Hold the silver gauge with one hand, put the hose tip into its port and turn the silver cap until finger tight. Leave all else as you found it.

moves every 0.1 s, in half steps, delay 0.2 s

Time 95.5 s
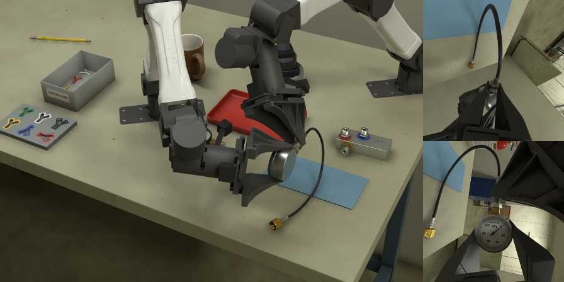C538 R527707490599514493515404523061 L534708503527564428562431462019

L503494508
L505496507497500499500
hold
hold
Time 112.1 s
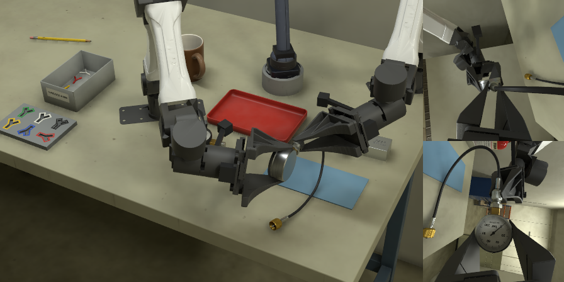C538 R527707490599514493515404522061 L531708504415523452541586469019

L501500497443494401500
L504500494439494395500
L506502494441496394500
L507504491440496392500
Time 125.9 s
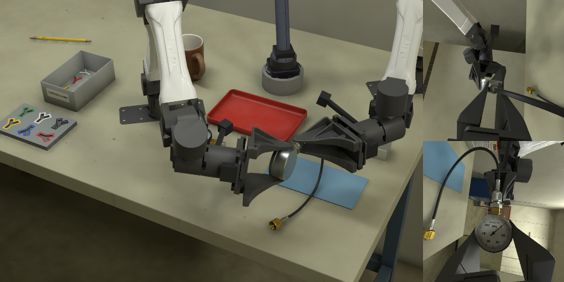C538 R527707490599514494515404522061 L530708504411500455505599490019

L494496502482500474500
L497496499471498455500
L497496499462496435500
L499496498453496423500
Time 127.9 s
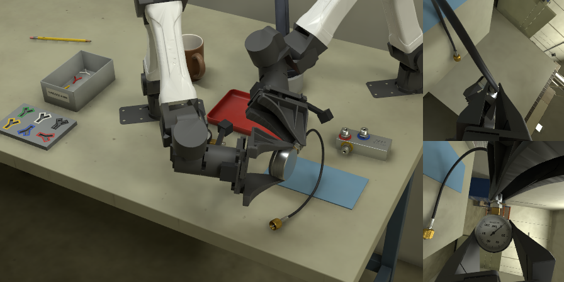C538 R527707490599513494514404524061 L532707500504514401526404487019

L504502499494500479500
L503504501
hold
R501484510506496498507 L506504500502498489531
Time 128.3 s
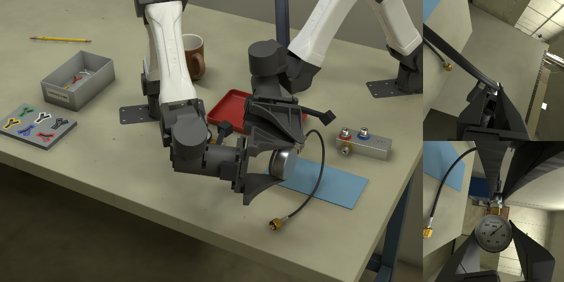C538 R527706490599513494514404526061 L532707500505506400517402495019

hold
L506506498
L504506499
R502482506 L501504502
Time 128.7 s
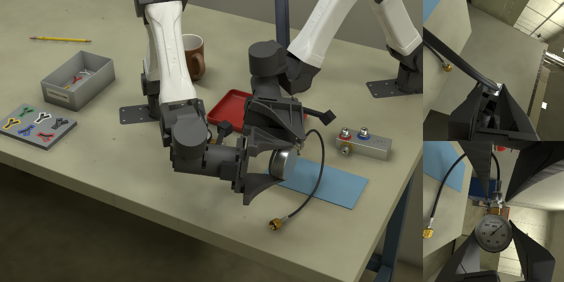C538 R527707491599513494514404525062 L532706500506506400515401495050

R496484501505498502500 L491496510501500497500
R489488498510502511500 L482488521501500502500
R479496501520506525500 L471480549498504507500
R465502510530510536500 L466476576498510511500
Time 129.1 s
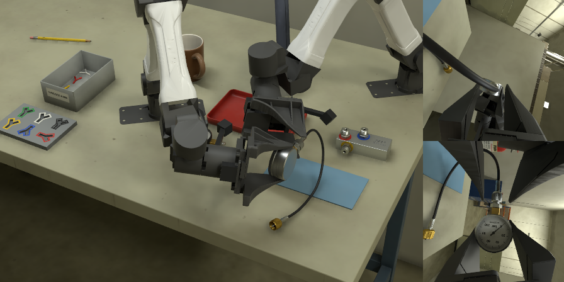C538 R526708490598516494517404520062 L531706501506507400513401494050

R458510519540510545500 L471470591498514511500
R456518526545510550500 L478466593498516511500
R458520530546510551500 L488472574499514509500
R460522531549510553500 L494482553499510504500
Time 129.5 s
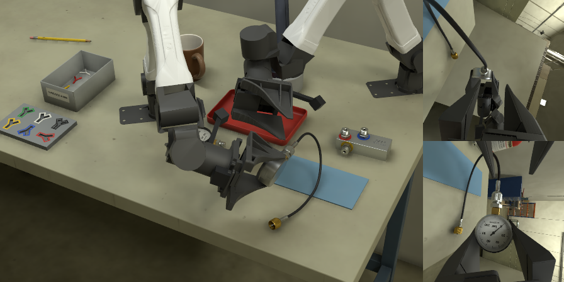C538 R519714493588547495547412494062 L525702516498506400519402494050

R460524531549510553500 L498490535
R460524529549512553500 L501494521501502502500
R458524532549512555500
R460522529547512553500
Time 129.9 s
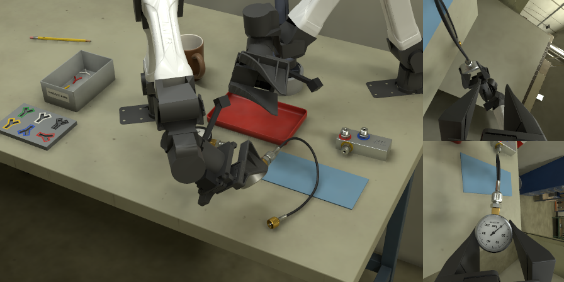C538 R509722500562578511576445465062 L523699525492506401522403493050

R463530528543512548500
R469542526538512541500
R481544519527508527500
R495536510515504512500
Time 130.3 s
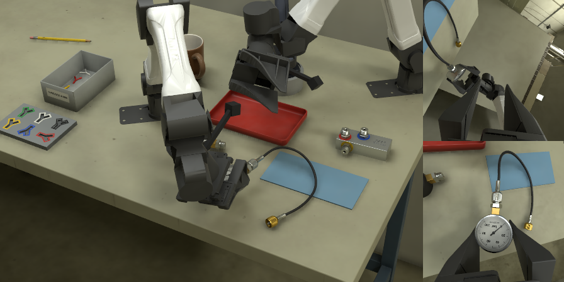C538 R500730506530589534585491449062 L523699526491506401522403492050

R503524503505502502500
R503518503502502499500
R504508505502502499500
hold
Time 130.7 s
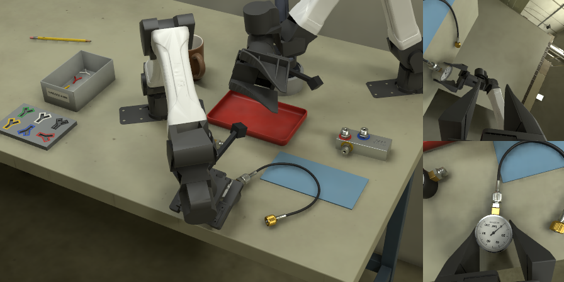C538 R497739506521589539585504447062 L523699526491506401522403492050

hold
R504504505504502499513
hold
hold
hold
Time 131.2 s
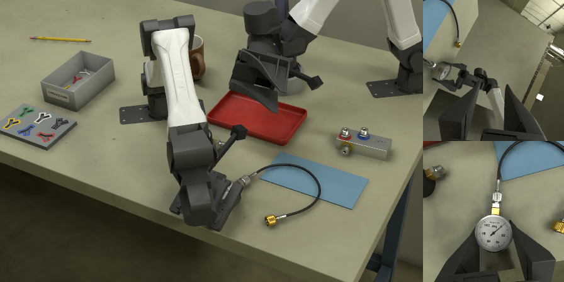C538 R497739506522589540584503446075 L523699526491506401522403492050

R504498505
R503482501498500501500
R501456496491500505500
R498424488479498512500
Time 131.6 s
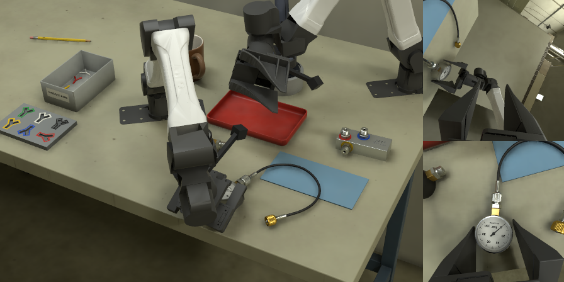C538 R497738507521589540584504447075 L523699526491506401522403492050

R494404483466498518500
R489406483458498524500
R489422487458500526500
R489446493467500520500
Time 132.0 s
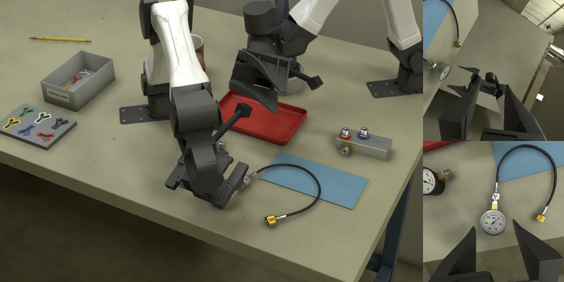C538 R496722503510597521585502447075 L523699526491506401522403492050

R493464498479500514500
R496482501491500505500
hold
hold
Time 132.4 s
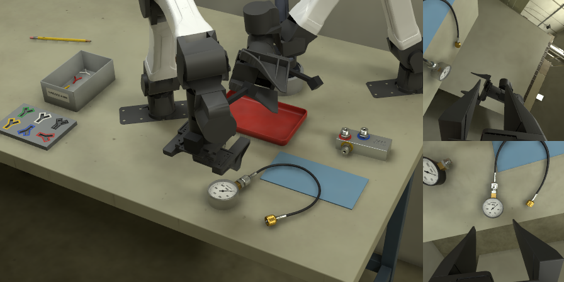C538 R495715502500600505585502447075 L523699526491506401522403492050

hold
R501496502498500501500
hold
hold
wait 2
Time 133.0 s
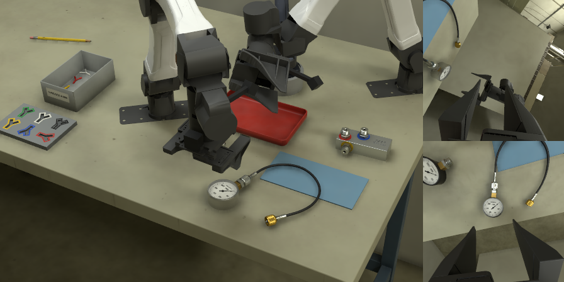C538 R495715502500600504585502447075 L523699526491506401522403492050

hold
hold
hold
hold
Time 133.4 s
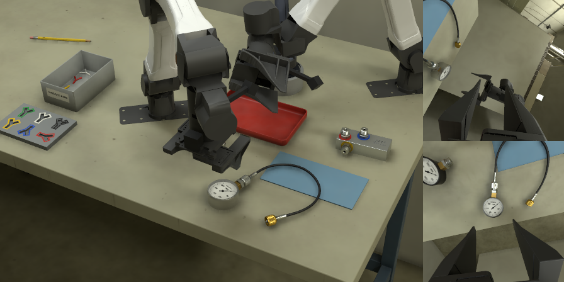C538 R495715502500600505585502447075 L523699526491506401522403492050

hold
hold
hold
hold
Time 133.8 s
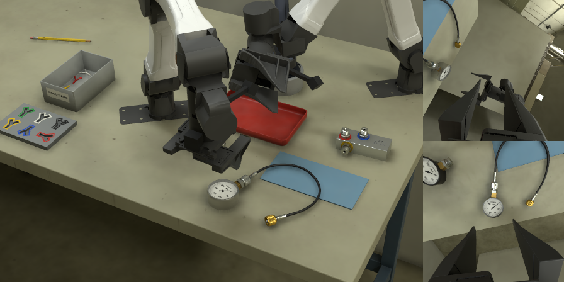C538 R495715502500600505585502447075 L523699526491506401522403492050

done
